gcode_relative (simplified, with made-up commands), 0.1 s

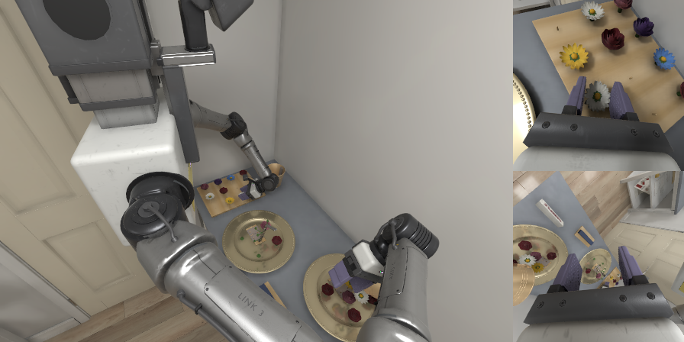R 413 -332 409, -58 2 -82, -81 11 58, 60. L 287 344 42, -76 29 -58, 35 94 0, 39. Base. Camera 151 -542 975, 17 73 -66, 97 -23 0

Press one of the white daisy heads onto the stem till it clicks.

T2 G91 G1 X0.1 Y0.1 Z4.1 A0.0 B0.0 C0.0 S38.6
